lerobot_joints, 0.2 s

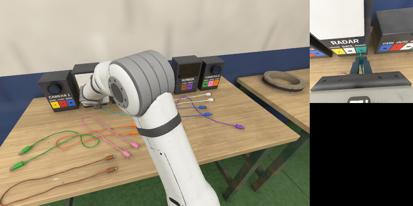R joints -32 26 100 -61 23 80, 673 291 57, 72 4 -69, 6 -100 0, 12. Torso joints 335. Base. Head -12 38. Camera 8 133 530, 77 -16 -61, -20 -98 0
{"j1.pos": -31.9, "j2.pos": 26.1, "j3.pos": 99.7, "j4.pos": -61.4, "j5.pos": 23.2, "j6.pos": 80.3, "grip.pos": 11, "t1.pos": 335.0, "forward.pos": 0.0, "left.pos": 0.0, "turn_left.pos": 0.0, "pan.pos": -11.6, "tilt.pos": 37.7}

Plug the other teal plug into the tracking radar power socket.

{"j1.pos": -31.7, "j2.pos": 26.7, "j3.pos": 98.4, "j4.pos": -58.7, "j5.pos": 23.7, "j6.pos": 77.7, "grip.pos": 0, "t1.pos": 335.0, "forward.pos": -0.1, "left.pos": 0.0, "turn_left.pos": 0.0, "pan.pos": -11.5, "tilt.pos": 37.8}
